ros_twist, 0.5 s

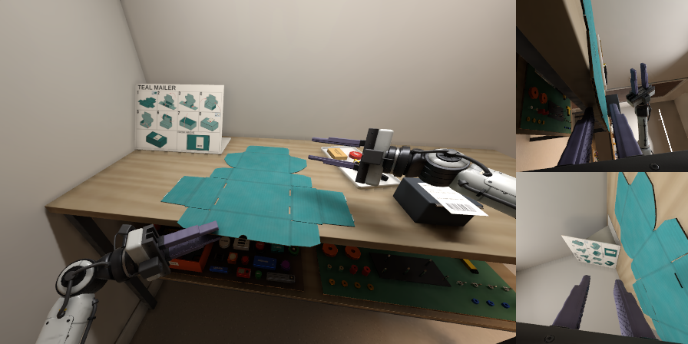R 624 -67 148, 43 89 -12, -43 9 -90, 39. L 412 174 -1, 58 -82 0, 0 0 100, 26. Base. Head 10 34. Camera 157 16 365, 82 15 -55, 18 -98 0

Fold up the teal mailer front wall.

right_twist: {linear: {x: 0.000, y: 0.000, z: 0.000}, angular: {x: 0.00, y: 0.00, z: 0.00}}
right_gripper: {position: 0.039}
left_twist: {linear: {x: -0.004, y: -0.001, z: 0.014}, angular: {x: 0.00, y: 0.03, z: 0.00}}
left_gripper: {position: 0.000}
cmd_vel: {linear: {x: 0.000, y: 0.000}, angular: {z: 0.000}}
head: {pan: 0.00, tilt: 0.00}
